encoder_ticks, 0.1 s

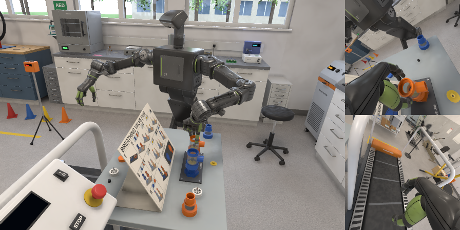R joints 21 68 -14 120 -128 78 -137, 454 -363 181, 1 3 -100, 99 -15 1, 64, tips 15 7 124, 24 86 126, 6 86 125, -10 41 66, -22 39 59. L joints 75 57 -81 83 116 -100 -112, 408 311 129, 0 0 -100, 75 66 0, 54, tips 15 -12 124, 23 -82 125, 6 -81 125, -9 -39 64, -21 -39 55. Torso joints 460. Base. Camera 1289 674 692, -79 -44 -43, -50 87 3
2289,2825,1892,3416,593,2939,487,64,15,7,124,24,86,126,6,86,125,-10,41,66,-22,39,59,2896,2699,1131,2990,3371,908,775,54,15,-12,124,23,-82,125,6,-81,125,-9,-39,64,-21,-39,55,460,0,0,2048

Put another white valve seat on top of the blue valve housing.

2289,2825,1892,3417,593,2939,487,64,15,7,124,24,86,126,6,86,125,-10,41,65,-21,39,59,2896,2699,1132,2990,3371,908,775,54,15,-13,125,23,-81,125,6,-81,125,-10,-41,66,-20,-38,58,460,0,0,2048
